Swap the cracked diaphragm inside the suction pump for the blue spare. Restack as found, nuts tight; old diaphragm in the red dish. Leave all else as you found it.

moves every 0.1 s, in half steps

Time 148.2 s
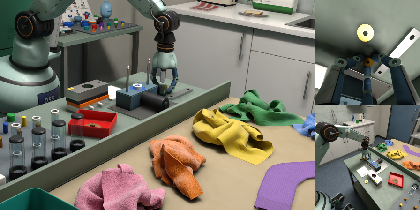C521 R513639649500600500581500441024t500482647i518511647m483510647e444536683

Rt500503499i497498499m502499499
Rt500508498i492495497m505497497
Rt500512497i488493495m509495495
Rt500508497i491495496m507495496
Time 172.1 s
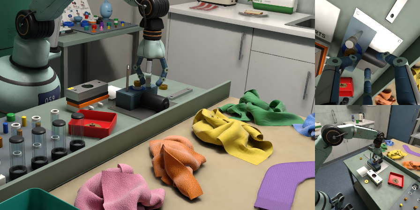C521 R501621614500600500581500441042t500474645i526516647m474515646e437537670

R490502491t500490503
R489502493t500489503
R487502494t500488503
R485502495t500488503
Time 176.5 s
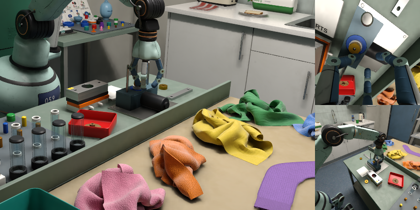C521 R497621610500600500581500442044t500472646i526516647m474515646e436537669

R486500508t500486503
R489502511
R492502514t500493501
R496500512t500501500
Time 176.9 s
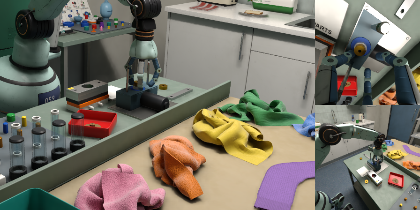C521 R494621612500600500581500442053t500458649i526516647m474515646e434534671

R497500510t500509499
R499500509t500511498
R502500512t500510498
R505500513t500509498
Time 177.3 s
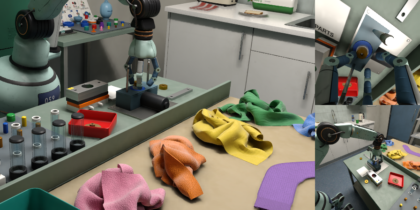C521 R493621614500600500581500442049t500464648i526516647m474515646e434533672

R509498512t500509498
R511498511t500509498
R513500512t500510497
R515500511t500511497
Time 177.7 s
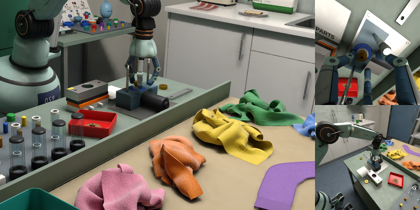C521 R494621616500600500582500442049t500464648i526516647m474515646e434533673

R517500511t500512497
R519500510t500514496
R517500504t500515496
R518500502t500516496
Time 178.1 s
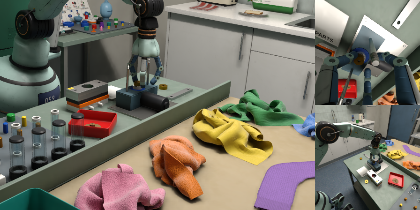C521 R496621619499600500581500442048t500465647i526516647m474515646e435533674

R517498500
R514498497t500515496
Rt500513496
Rt500509497
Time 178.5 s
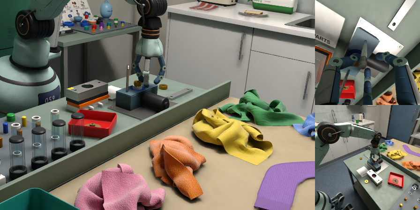C521 R499621619500600500581500442039t500479644i526516647m474515646e436534674

Rt500502499
Rt500497500
R500502496t500494502
R504502494t500492502
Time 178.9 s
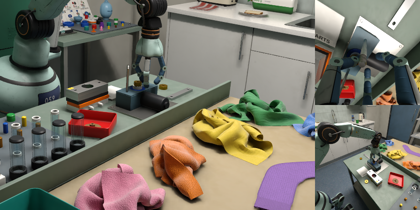C521 R499621619500600500581500442038t500480643i526516647m474515646e436534673

R505502492t500491503
R507502489t500490503
R504502488t500491503
R500504487t500492503
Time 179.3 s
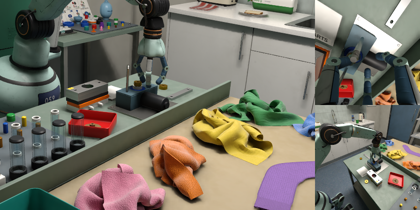C521 R501621617500600500581500442043t500473645i526516647m474515646e437536672

R496504484t500493502
R496506482t500494502
R492506479
R487506477
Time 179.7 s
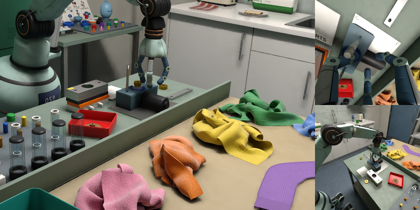C521 R502620616500600501580500441047t500468647i526516647m474515646e438537671

R497502499500498500500
R498504501498496501500t500498501
R497504499t500498501
hold
